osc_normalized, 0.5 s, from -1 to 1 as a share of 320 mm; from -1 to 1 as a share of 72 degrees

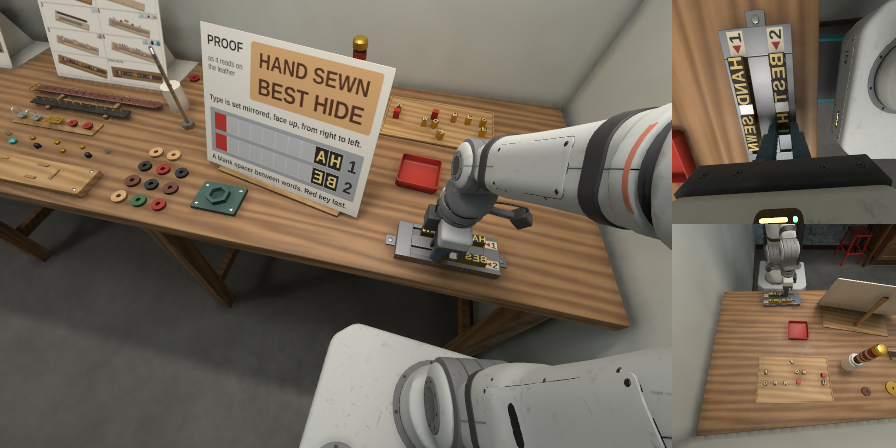R 318 62 40, 0 0 -100, -100 -6 0, 17. Base. Camera -8 170 541, 54 16 -83, 29 -96 0

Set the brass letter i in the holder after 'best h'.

[0.002, -0.013, -0.010, -0.006, -0.001, 0.000, 0.81, 0.000, 0.000, 0.000]
